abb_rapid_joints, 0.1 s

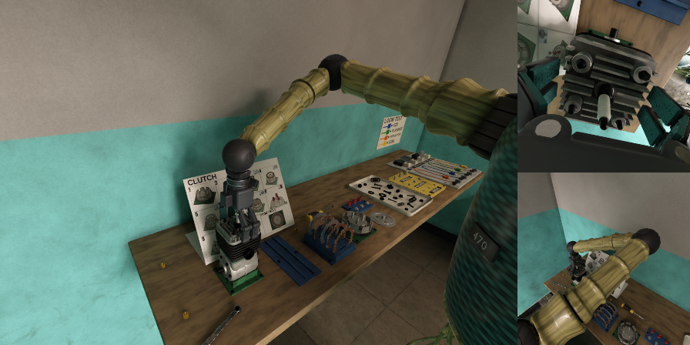R joints 106 50 55 118 89 66 15, 640 -218 188, 1 0 -100, -77 63 0, 112. Torso joints 810. Base. Camera 453 347 642, 21 -89 -41, -97 -24 4
MoveAbsJ [106.1,49.6,55.4,117.7,88.8,65.5,14.6], vmax, fine, tool0;
g_MoveTo 112.0;
Set_torso [810.3];
Set_base [0.0,0.0,0.0];

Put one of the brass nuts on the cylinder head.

Set_base [-0.1,0.0,0.0];
